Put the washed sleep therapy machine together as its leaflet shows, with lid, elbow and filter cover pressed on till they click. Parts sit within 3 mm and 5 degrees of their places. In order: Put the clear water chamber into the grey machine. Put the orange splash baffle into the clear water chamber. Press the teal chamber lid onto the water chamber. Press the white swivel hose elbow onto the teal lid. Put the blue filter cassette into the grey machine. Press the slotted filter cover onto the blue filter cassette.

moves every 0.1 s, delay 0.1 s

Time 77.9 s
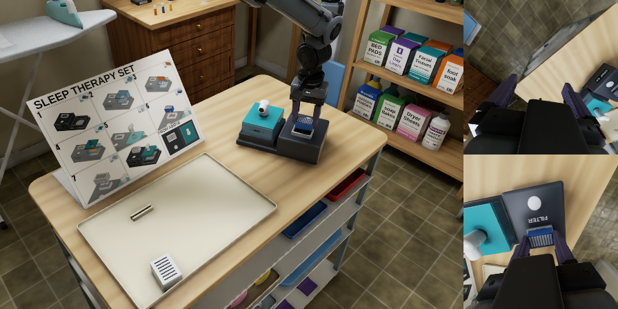C541 R555659471505600503592496462049e508547427 L582633558500600500485500401094e491585559

R500500497505500493500
R499501497505500494500
R498503498503500497500
R499504500
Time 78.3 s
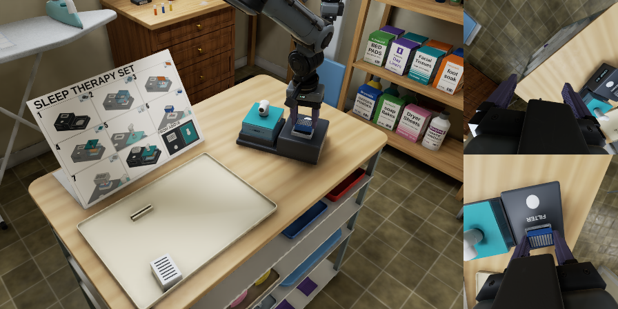C541 R555659469515598511592491461049e506546416 L582633558500600500485500401094e491585559

R498503500
R496502498
R497502498498500502500
R499502500496500505500
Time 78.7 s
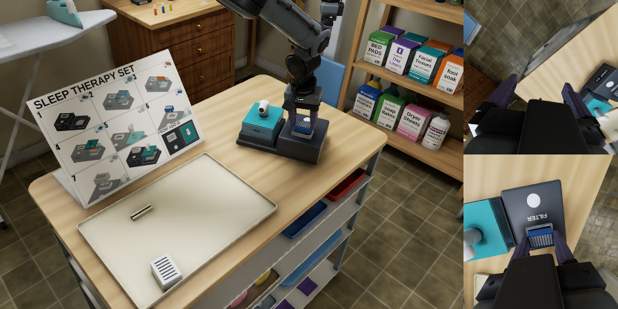C541 R554661469515598512592490461049e505547415 L582633558500600500485500401094e491585559

R500503500495500507500
R500503500495500507500
R500503500495500506500
R500503500496500504500
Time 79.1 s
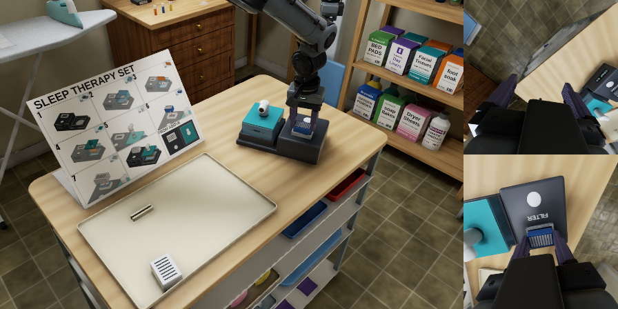C541 R554662469506600505592496461049e507548424 L582633558500600500485500401094e491585559

R501503500497500503500
R501503500498500503500
R501504500
R500505500
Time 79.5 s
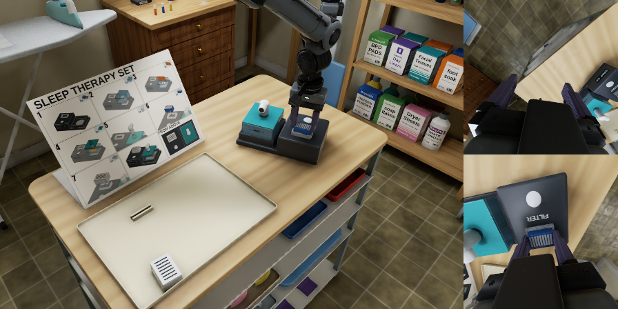C541 R554663469501600501592500461049e508549432 L582633558500600500485500401094e491585559

R500505500499500500500
hold
R500502500500500500500
hold
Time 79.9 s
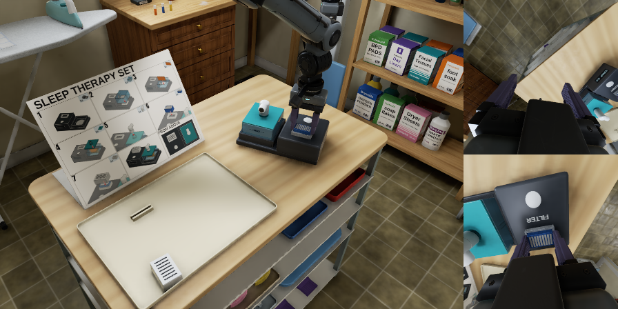C541 R555664469500600500592500461049e508550434 L582633558500600500485500401094e491585559

hold
R500501500500500500517
R500500500
hold
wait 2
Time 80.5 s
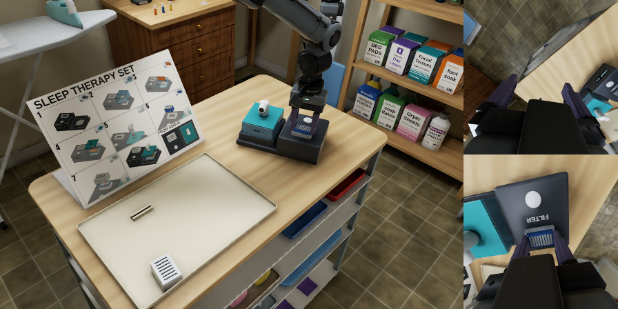C541 R555664469500600500592500461054e508550434 L582633558500600500485500401094e491585559

hold
hold
hold
R500491500
R498483498500499500496
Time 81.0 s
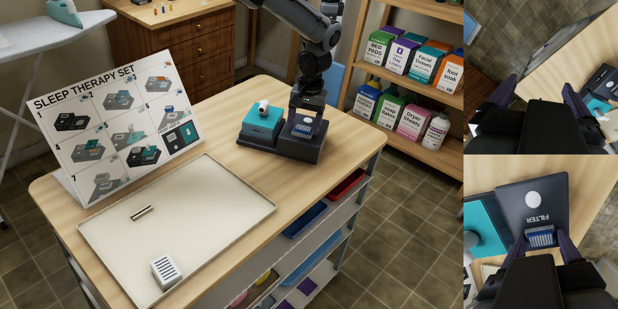C541 R554664469500600500592500461066e508550434 L582633558500600500485500401094e491585559

R490483485500496500500
R478488473500493500500
R470495464500491500500e493488450
R467502461500490501500e489490453
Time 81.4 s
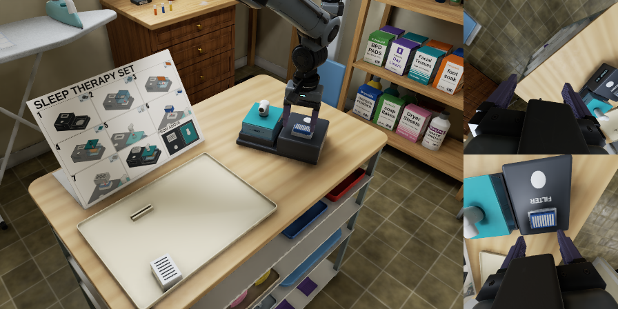C541 R548657461501600500595499469065e508545420 L582633558500600500485500401094e491585559

R466505460500489501500e485493455
R465505460500489500500e482493457
R466504460500490500500e480493460
R466505460500490501500e479492463
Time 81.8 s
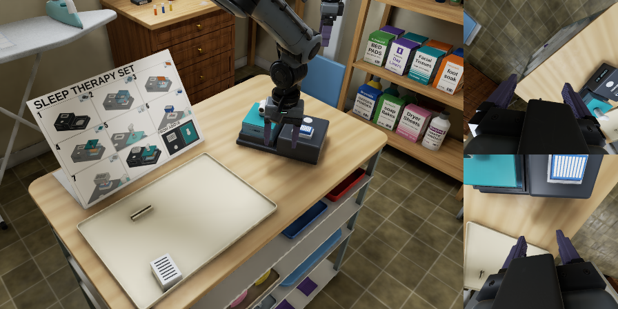C541 R533659443501600500599499485062e502541400 L582633558500600500485500401094e491585559

R466505459500489501500e478491465
R466505459500489500500e476490466
R466505460501489500500e470495466
R466505460501489500500e465498467
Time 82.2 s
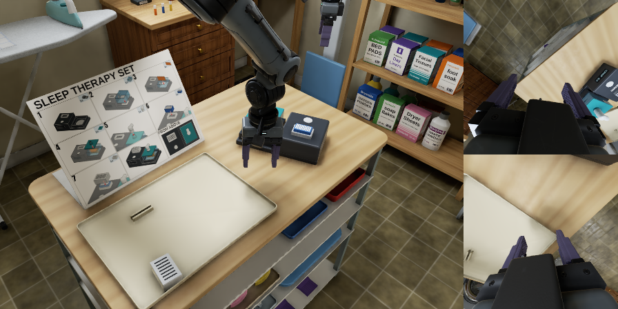C541 R518661425500600500600500502062e492537384 L582633558500600500485500401094e491585559

R466505459500489500500e462499469
R466505460500489500500e461499472
R466505460500490500500e462496475
R466504459500490500500e461495478
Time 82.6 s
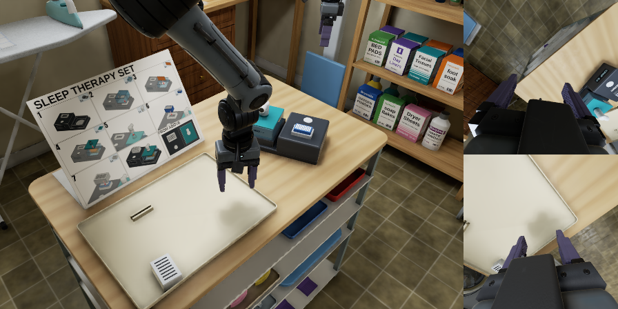C541 R502664407500600500598500519062e475536370 L582633558500600500485500401094e491585559

R467504460500489500500e462494481
R467505460500489500500e463494484
R466505460500489500500e463494486
R466505459500489500500
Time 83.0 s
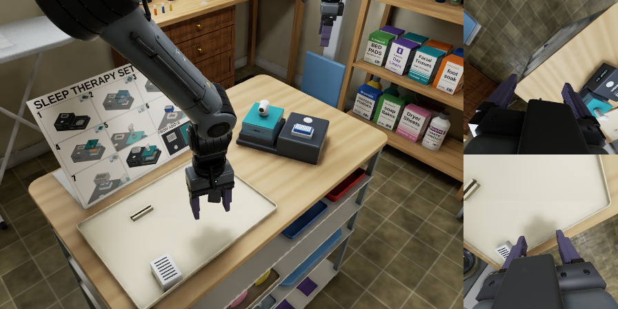C541 R487666388500600500594500535062e458533361 L582633558500600500485500401094e491585559

R466505460500489500500
R467505461500490500500e470492493
R468507461500490500500
R471510465500491500500
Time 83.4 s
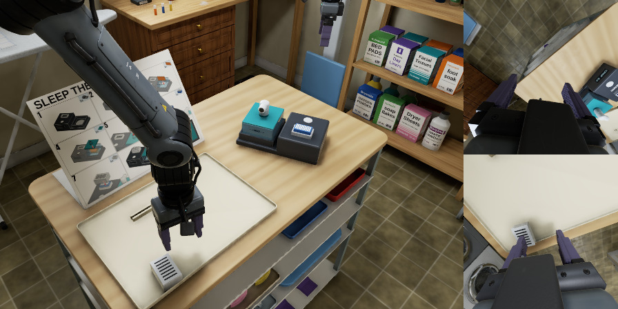C541 R472668370500600500587500550062e444530356 L582633558500600500485500401094e491585559

R482514479500494499500
R492515492
R499510498
hold
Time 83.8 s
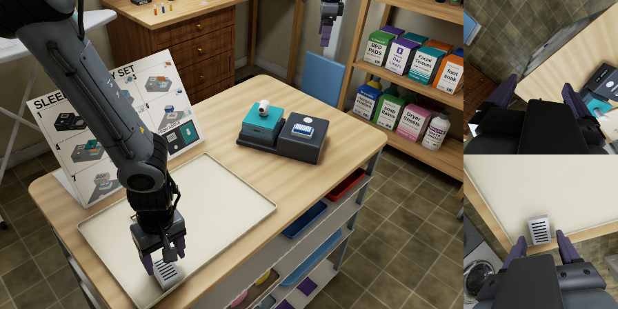C541 R465674362500600500583499556062e441532357 L582633558500600500485500401094e491585559

R500500500
hold
hold
hold
R500507500
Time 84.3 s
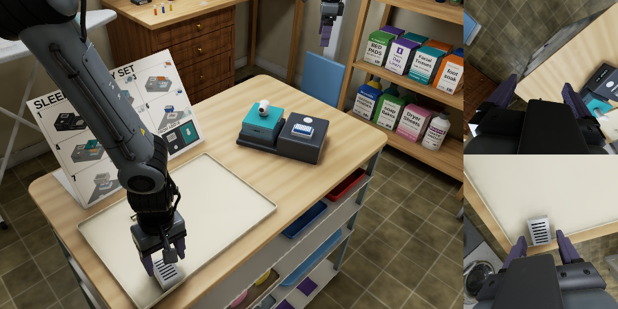C541 R465674362500600500583500556062e442532357 L582633558500600500485500401094e491585559

R500515500500499500500
R500518501
R500517500e505515506
R499510500e501510504
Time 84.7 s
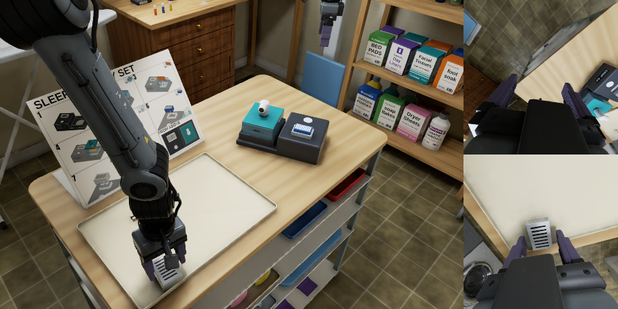C541 R465679362500600500582500557062e445537358 L582633558500600500485500401094e491585559

Re500503501
R501500499499500500500
R501500500499500500460
R500500501500500500460
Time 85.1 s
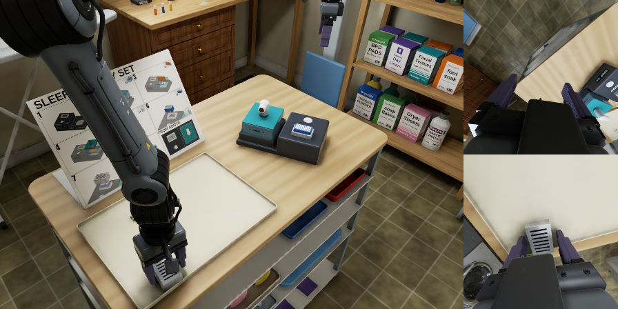C541 R465682362500600500582500557062e445539359 L582633558500600500485500401094e491585559

R499500500500500500460
R499500499500500500460
R500500500500500500460
R500500500500500500490
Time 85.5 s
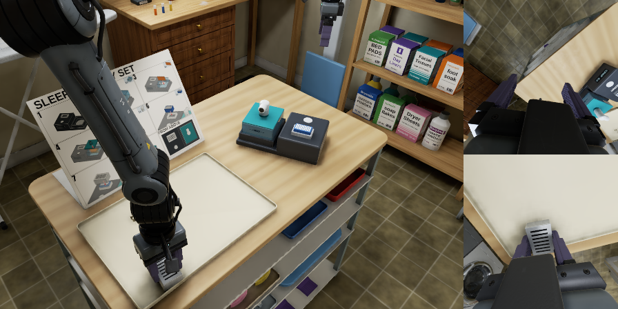C541 R465682362500600500582500557045e445539359 L582633558500600500485500401094e491585559

R500500500500500500490
R500500500500500500490
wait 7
R500492500
R502484502
R512480513500498500500
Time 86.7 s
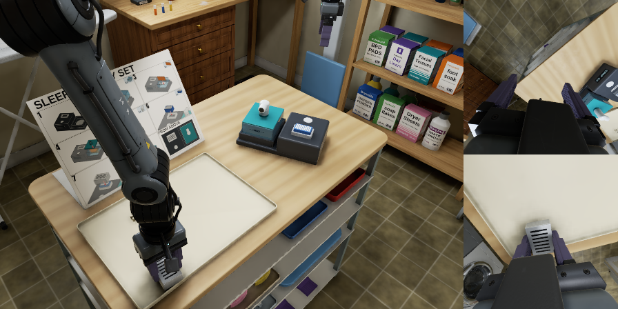C541 R465681363500600500582500557045e444538359 L582633558500600500485500401094e491585559

R522480527500496500500
R530484536500494501500
R532489539500494501500
R533492541500494500500
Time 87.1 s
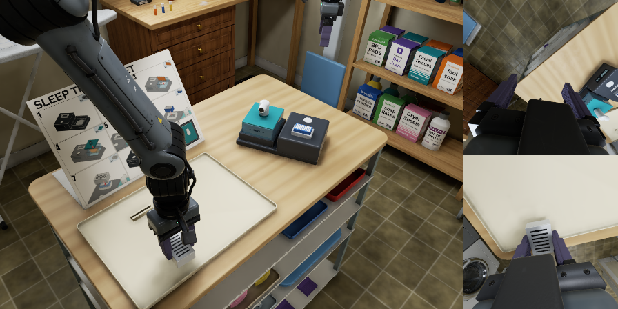C541 R474672373500600499579500562045e445534358 L582633558500600500485500401094e491585559

R533492541500494500500
R534491540500494500500
R533491540500494500500e531507512
R533492541501494500500e534508515
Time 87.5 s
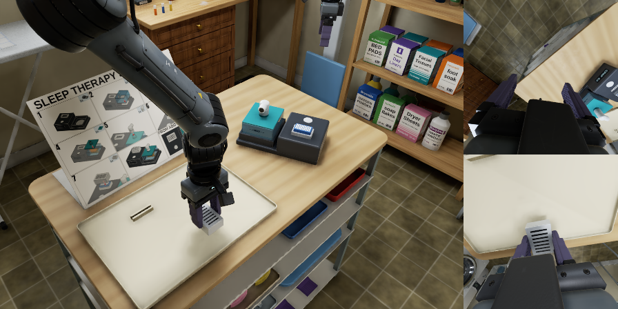C541 R489668391500600499573500569045e455538361 L582633558500600500485500401094e491585559

R533492540500494500500
R533491540500494500500
R533491540500493500500
R533492540500494501500
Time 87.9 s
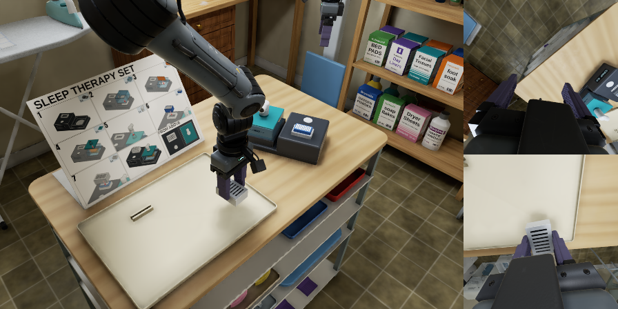C541 R503664409500600500566500575045e470541368 L582633558500600500485500401094e491585559

R533492541500494500500
R534491541500494500500e534503529
R533491540500494500500e534502532
R533491540500494500500
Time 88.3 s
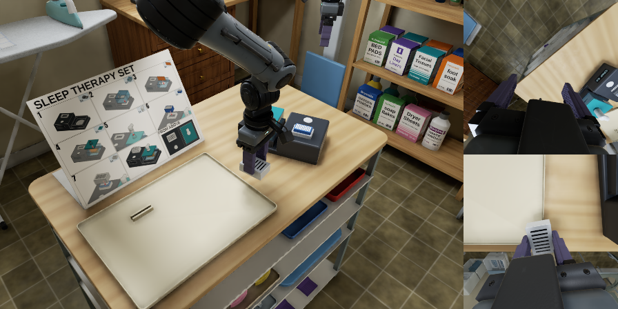C541 R518661427500600500558500581045e485544380 L582633558500600500485500401094e491585559

R532492540500494500500
R533491541500494500500
R533491540499494500500
R533491540500493500500
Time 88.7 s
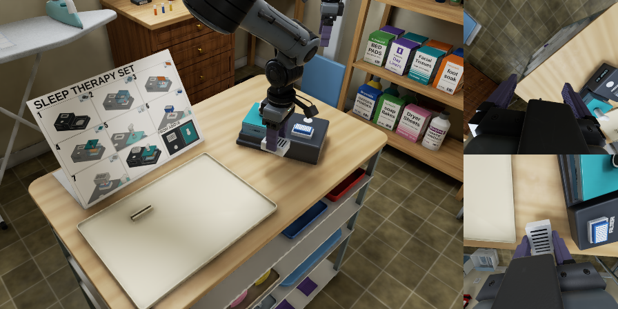C541 R533657446500600500550500586045e498545396 L582633558500600500485500401094e491585559

R533492540500493499500
R532494539500494499500
R529498536500495500500
R519506523500497500500
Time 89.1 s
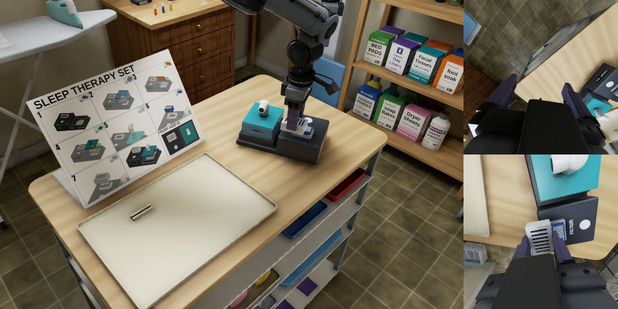C541 R548653464500600500541500591045e507545416 L582633558500600500485500401094e491585559

R508513510
R502510501
R501503500
hold
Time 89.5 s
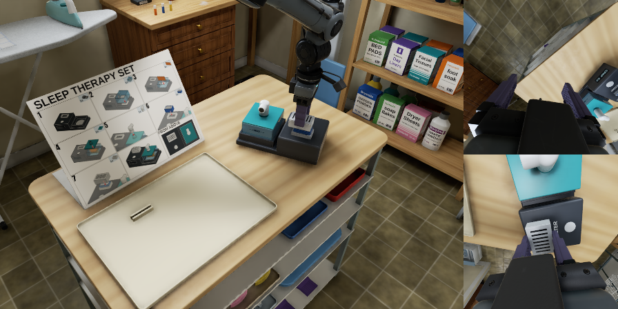C541 R553657470500600500539500592045e508547428 L582633558500600500485500401094e491585559

hold
R499500500499499500500
R501501501497499499500
R502503501494500499500
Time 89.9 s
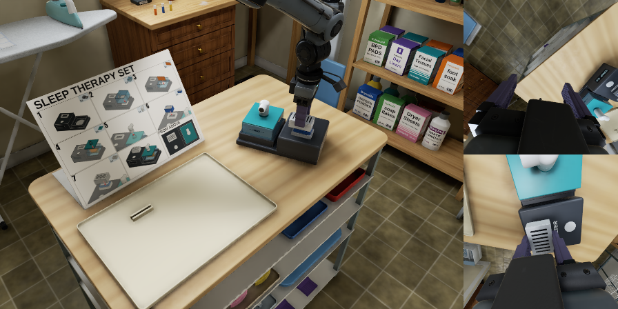C541 R553657470500600499538501592045e508547428 L582633558500600500485500401094e491585559

R502504502492500499500
R502504502492500499500
R502504501493500499500
R501505500496500499500
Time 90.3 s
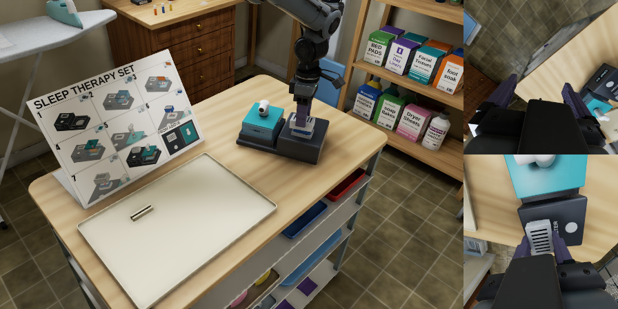C541 R554659471502599489538510592045e509548437 L582633558500600500485500401094e491585559

R500505499
R501503498
R503501496
R502501496502500500500
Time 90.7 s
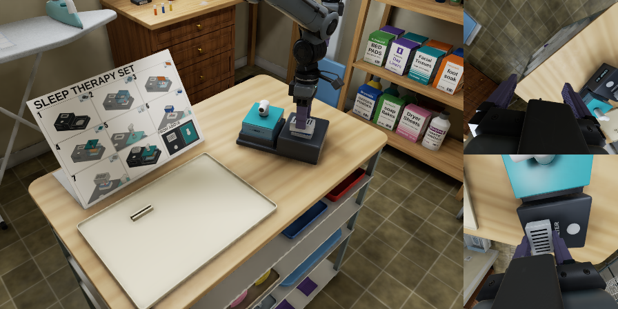C541 R554661470503599485538513592045e508549440 L582633558500600500485500401094e491585559

R501502497504500500500
R500502498506500501500
R501502498506500501500
R500503498506500501500
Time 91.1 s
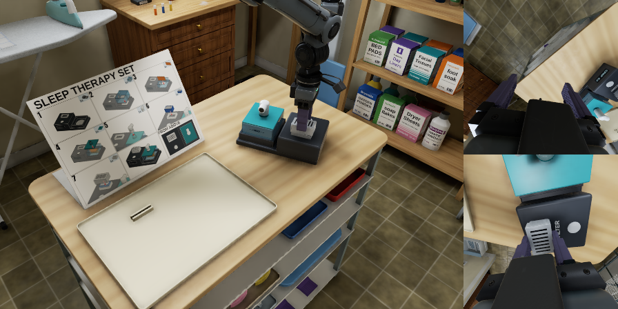C541 R555661470502600492539507592045e508549436 L582633558500600500485500401094e491585559

R500504499505500501500
R500504500504499501500
hold
R500501500500500500500
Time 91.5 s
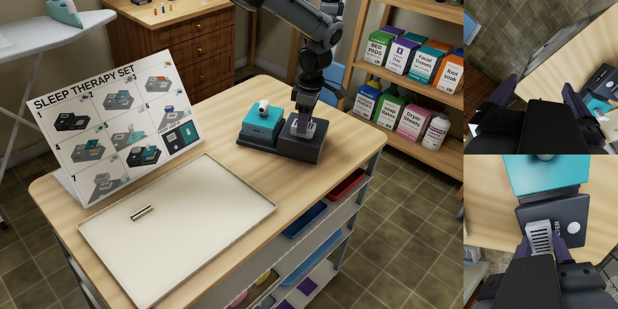C541 R555663469500600500538500592045e507550433 L582633558500600500485500401094e491585559

hold
hold
R500503500
R500507500
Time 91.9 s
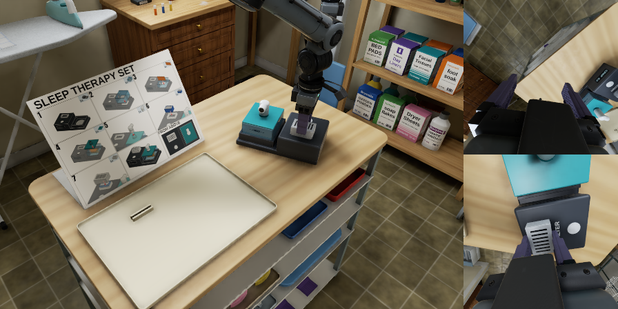C541 R555663469500600500538500592045e507550433 L582633558500600500485500401094e491585559

R500508500
R500510500
hold
hold
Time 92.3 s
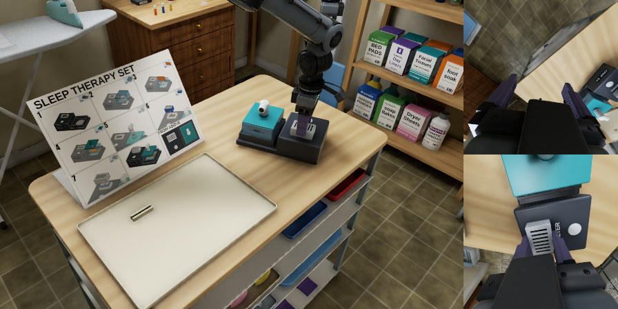C541 R555664469500600500538500592045e507551435 L582633558500600500485500401094e491585559

R500505500
R500501500
R500500500
hold
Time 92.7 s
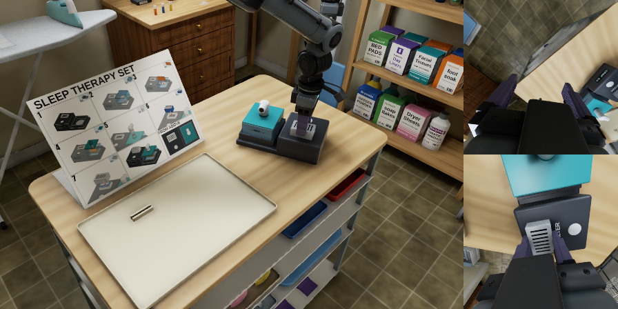C541 R555664469500600500538500592045e507551434 L582633558500600500485500401094e491585559

hold
R500500500500500500517
hold
hold
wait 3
